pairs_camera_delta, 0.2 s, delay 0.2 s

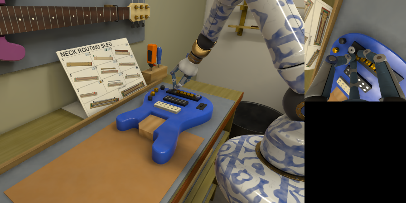R 112 -77 950, -41 66 63, 73 65 -20, 11, tips 0 -8 143, 16 5 146, -15 3 146. Base. Camera 459, 3 -89 -45

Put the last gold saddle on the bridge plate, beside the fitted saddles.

position x=+0 y=+3 z=+0 rotation rx=-0.4 ry=-4.3 rz=+5.1 grip=-10 thumb thumb_x=+0 thumb_y=+0 thumb_z=+0 index index_x=-12 index_y=-3 index_z=-6 middle middle_x=+11 middle_y=-2 middle_z=-5
